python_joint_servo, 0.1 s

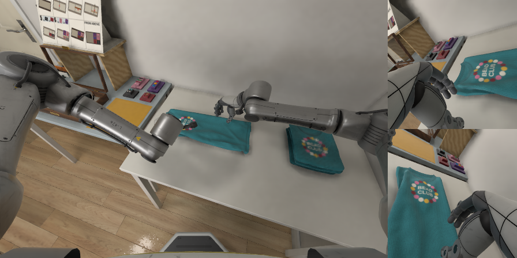R joints 56 54 -71 107 51 -43 34, 669 -144 106, 2 4 -100, 76 64 4, 45, tips 14 20 134, 25 81 135, 6 81 135, -12 82 132. L joints 81 43 -110 129 33 -91 145, 554 104 113, 10 -3 -99, -89 -44 -8, 45, tips 14 -20 134, 25 -81 135, 7 -81 135, -11 -82 132. Torso joints 747. Base. Head 0 50. Camera 133 -1 660, 64 0 -77, 0 -100 0
right.servo_j([0.974, 0.947, -1.242, 1.860, 0.885, -0.757, 0.597])
right.gripper.move(0.045)
right.move_thumb(0.014, 0.020, 0.134)
right.move_index(0.025, 0.081, 0.135)
right.move_middle(0.006, 0.081, 0.135)
right.move_ring(-0.012, 0.082, 0.132)
left.servo_j([1.422, 0.748, -1.915, 2.255, 0.571, -1.589, 2.525])
left.gripper.move(0.045)
left.move_thumb(0.014, -0.020, 0.134)
left.move_index(0.025, -0.081, 0.135)
left.move_middle(0.007, -0.081, 0.135)
left.move_ring(-0.011, -0.082, 0.132)
torso.move(0.747)
base.move(0.000, 0.000, 0.000)
head.move(0.000, 0.873)

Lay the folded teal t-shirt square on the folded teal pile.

right.servo_j([1.062, 0.915, -1.294, 1.754, 1.102, -0.689, 0.366])
right.move_thumb(0.013, 0.021, 0.134)
left.servo_j([1.431, 0.663, -1.858, 2.190, 0.695, -1.643, 2.608])
torso.move(0.745)
head.move(-0.002, 0.874)
